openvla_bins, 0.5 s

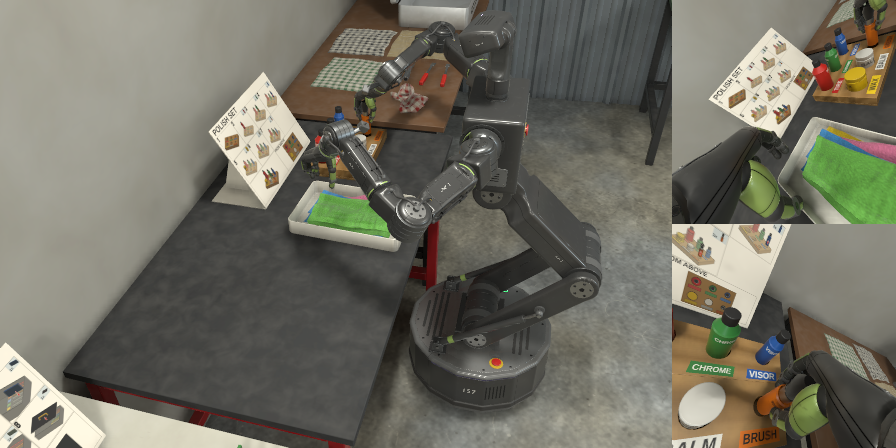R 105 -374 2264, 6 78 62, -71 -40 58, 23, tips 15 25 124, 23 63 126, 6 62 125, -10 43 56, -22 42 51. L -37 -130 1844, 5 79 62, 64 45 -62, 61, tips 15 -9 124, 24 -85 125, 7 -85 125, -10 -40 66, -22 -39 59. Base. Camera 1206, -6 -79 -61

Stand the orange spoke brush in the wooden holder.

128 135 133 128 128 129 21 128 128 128 128 128 128 128 128 128 128 128 128 128 128 128 128 128 128 128 128 128 161 128 128 128 128 128 128 128 128 128 128 128 128 128 128 128 128 128 128
